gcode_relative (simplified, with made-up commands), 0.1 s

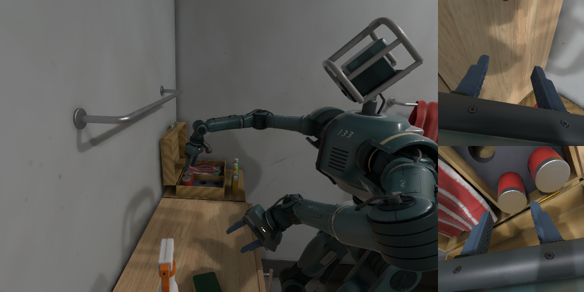R 623 -390 110, 23 -11 -97, 45 89 0, 51. L 432 152 100, 66 -30 -69, 63 -29 72, 58. Base. Camera 513 781 585, -2 -95 -30, -100 1 3

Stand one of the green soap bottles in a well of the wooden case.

T1 G91 G1 X-10.5 Y0.4 Z5.2 A0.1 B0.1 C-1.5 S51.4
